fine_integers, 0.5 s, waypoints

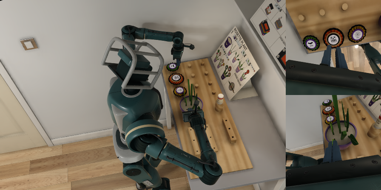R 329 69 188, 4 82 -56, 100 -5 -1, 0. L 352 452 200, 0 0 -100, -43 -90 0, 13. Base. Camera 49 -960 1609, 2 65 -76, 98 -15 -10
32943,6945,18813,-16831,-15977,-8821,0,35183,45236,19956,30648,-6902,40,1300,0,0,0

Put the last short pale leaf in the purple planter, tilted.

32727,7787,17879,-16926,-15901,-8848,0,35179,45240,19952,30646,-6902,37,1300,17,19,2
